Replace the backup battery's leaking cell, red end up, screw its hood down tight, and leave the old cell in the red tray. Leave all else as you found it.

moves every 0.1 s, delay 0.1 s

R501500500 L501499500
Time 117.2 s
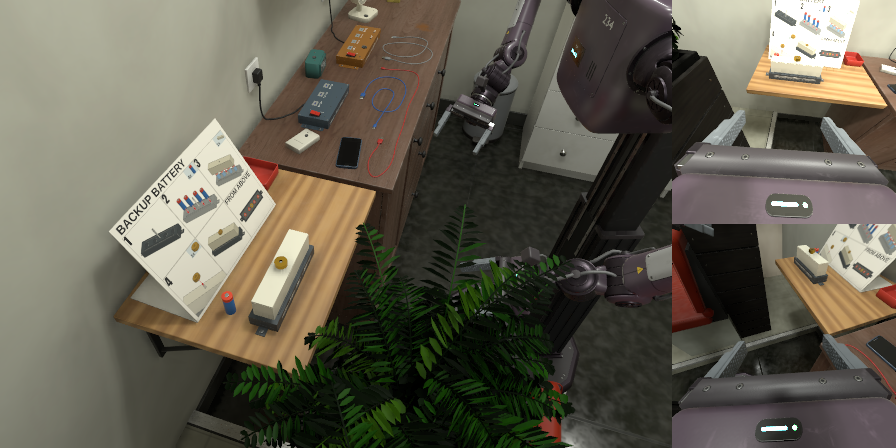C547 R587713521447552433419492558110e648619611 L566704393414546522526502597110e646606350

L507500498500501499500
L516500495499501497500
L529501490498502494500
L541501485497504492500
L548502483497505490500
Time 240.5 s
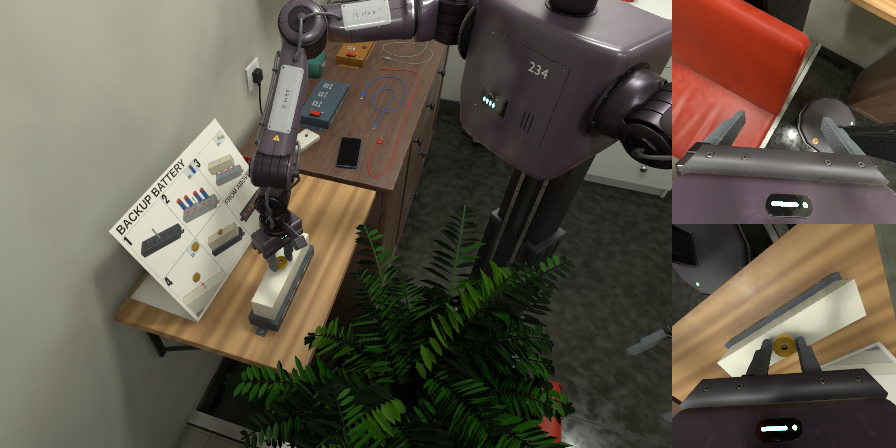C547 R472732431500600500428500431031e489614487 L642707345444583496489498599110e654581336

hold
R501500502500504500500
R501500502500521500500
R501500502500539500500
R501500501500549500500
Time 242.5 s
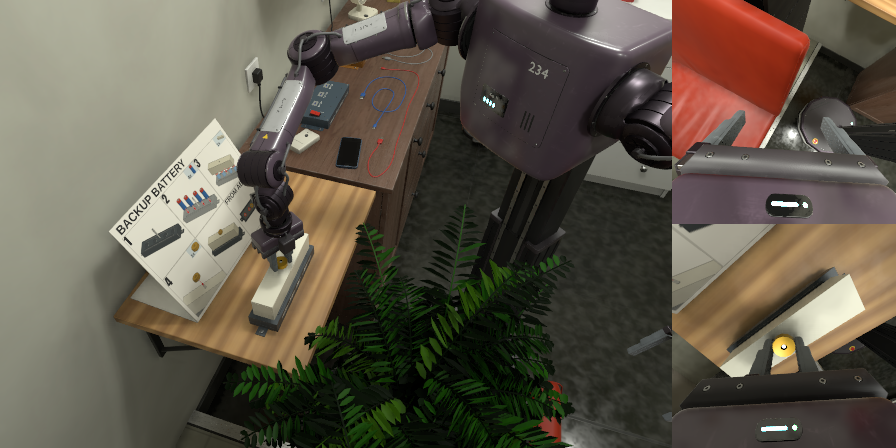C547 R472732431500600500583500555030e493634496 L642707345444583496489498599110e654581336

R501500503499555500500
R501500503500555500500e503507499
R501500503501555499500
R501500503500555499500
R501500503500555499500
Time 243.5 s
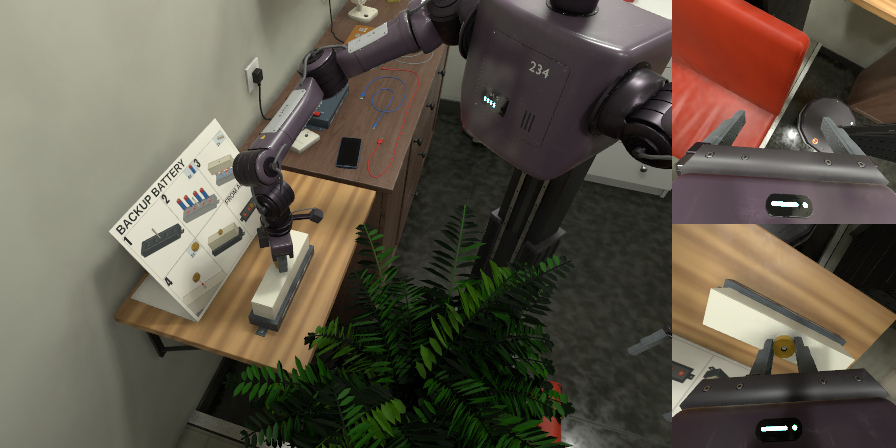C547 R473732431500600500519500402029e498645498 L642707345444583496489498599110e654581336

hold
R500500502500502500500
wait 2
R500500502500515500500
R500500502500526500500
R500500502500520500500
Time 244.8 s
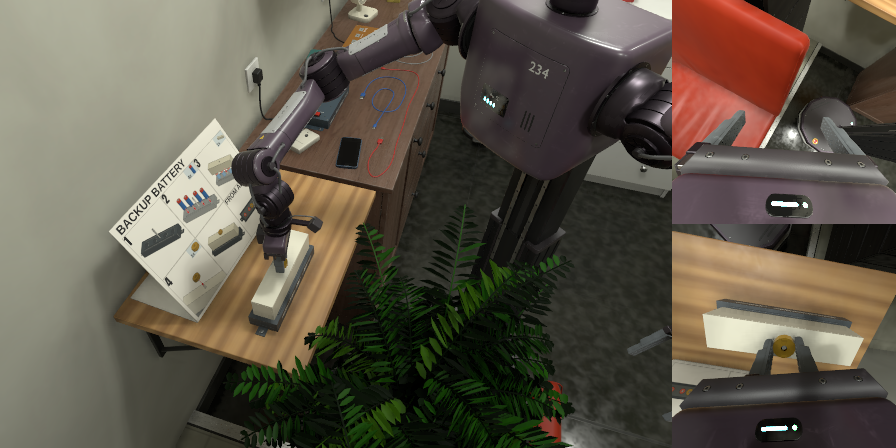C547 R472732431500600500492500400030e499646498 L642707345444583496489498599110e654581336

hold
hold
hold
R501498500
R500491501e496493500
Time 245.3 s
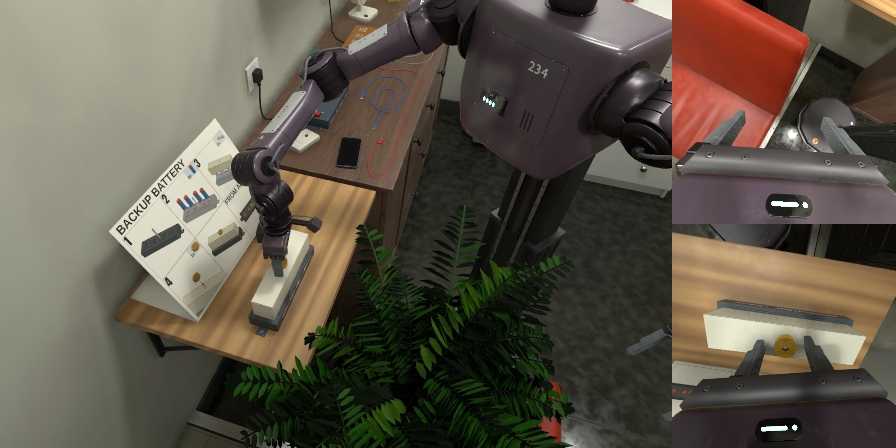C547 R472732432500600500491500400056e499646498 L642707345444583496490498599110e654581336

R500482502e493487503
R503476504499498502500e492484508
R507475506498496504500e494484515
R513476510497493507500e498487524
R518478514496491510500
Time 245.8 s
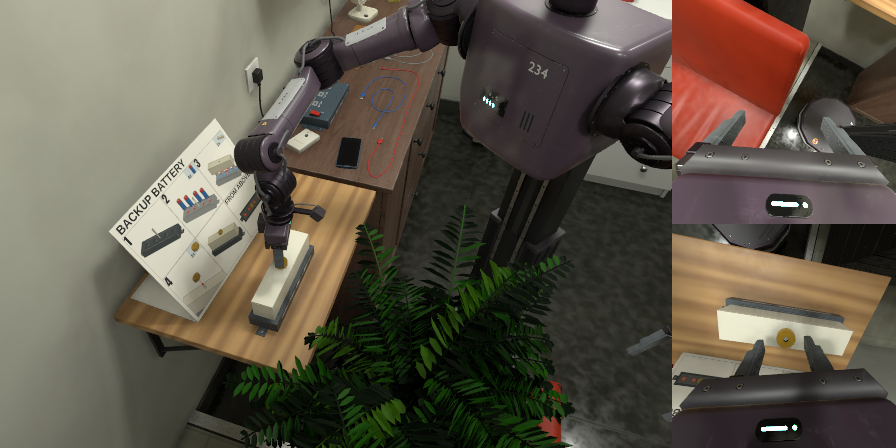C547 R473723432497600498494498400056e496640503 L642707345444583496489498599110e654581336

R520481516495490511500
R520483515495489511500
R521485514495489511500
R520487514495489511500
R519489514496490511500
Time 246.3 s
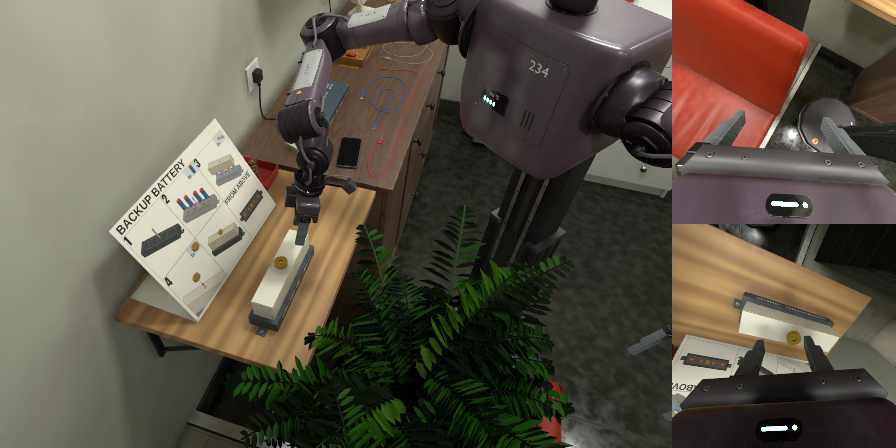C547 R484712440478597487514490401056e499635522 L642707345444583496489498599110e654581336

R518490512496491510500
R514492509496493507500
R509495507498495505500
R505498504
hold
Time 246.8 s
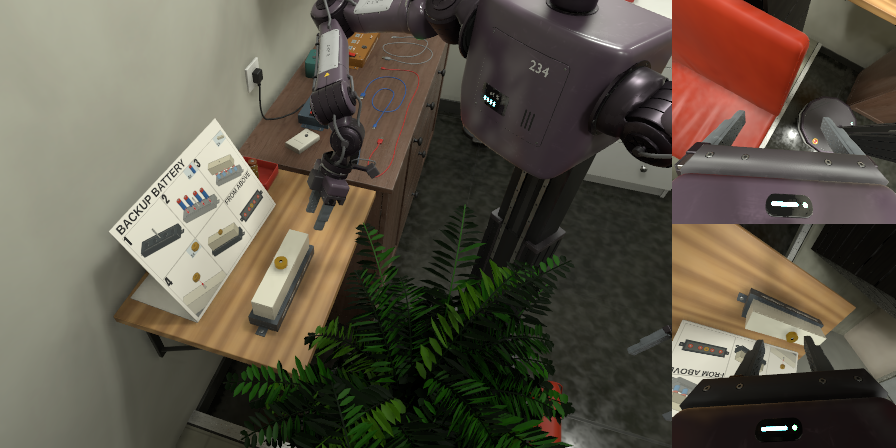C547 R492708445465591477530488406056e504630535 L642707345444583496489498599110e654581336

R500500501499500500500
hold
hold
hold
hold
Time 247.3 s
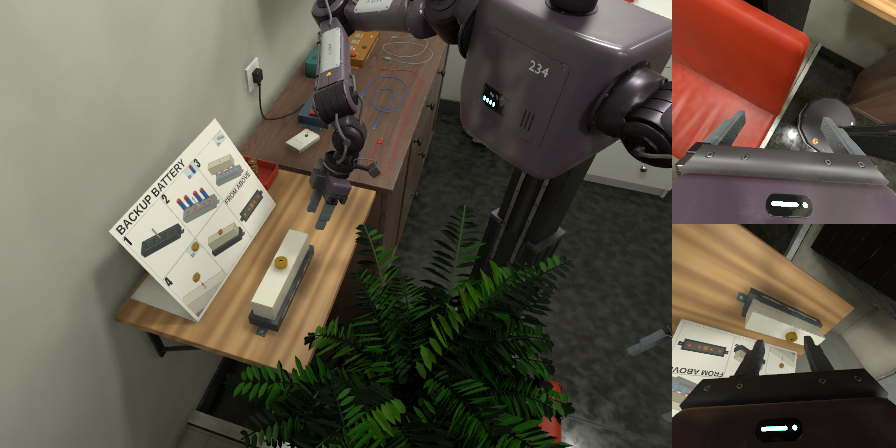C547 R493708445465591476531487406056e505629536 L642707345444583496489498599110e654581336

R500499501
hold
hold
hold
hold
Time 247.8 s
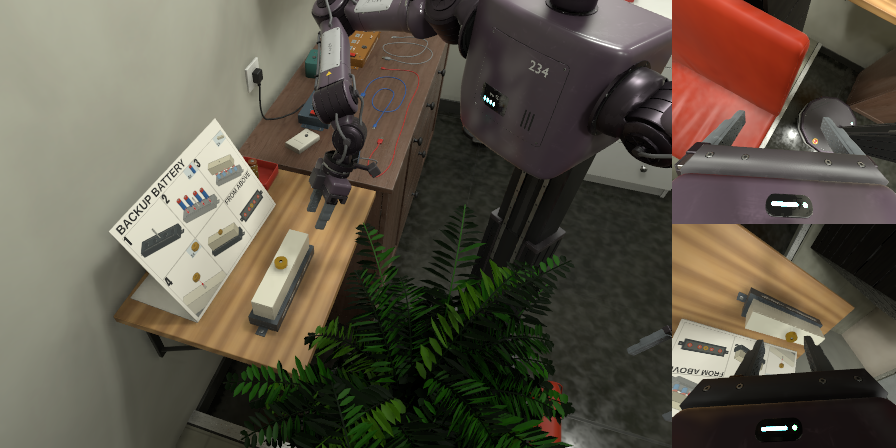C547 R492708445465591476531487406056e505629536 L642707345444583496489498599110e654581336

hold
hold
hold
hold
hold
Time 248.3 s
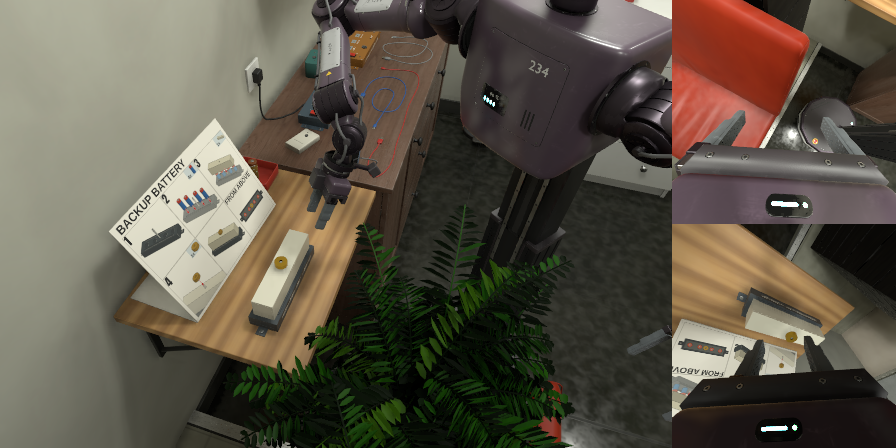C547 R493707445465591476531487406056e505629536 L642707345444583496489498599110e654581336

done
